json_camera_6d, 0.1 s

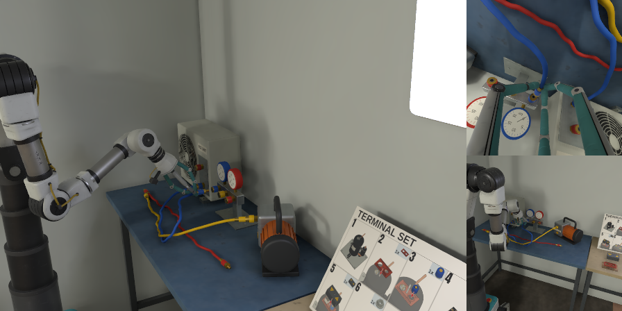R -145 135 1854, 57 64 52, -40 -34 85, 4, tips 0 -18 198, 4 1 199, -2 2 199. Base. Camera 815, -4 -95 -31
{"arm": {"position": [-0.145, 0.135, 1.854], "rotation": [-0.723, 0.688, -0.062, -0.397, -0.340, 0.853], "gripper": 0.004, "thumb": [0.000, -0.018, 0.198], "index": [0.004, 0.001, 0.199], "middle": [-0.002, 0.002, 0.199]}, "base": [0.000, 0.000, 0.000]}

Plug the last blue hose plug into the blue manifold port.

{"arm": {"position": [-0.144, 0.135, 1.854], "rotation": [-0.715, 0.699, -0.012, -0.354, -0.347, 0.869], "gripper": 0.055, "thumb": [0.000, 0.013, 0.185], "index": [-0.039, -0.022, 0.172], "middle": [0.038, -0.022, 0.172]}, "base": [0.000, 0.000, 0.000]}
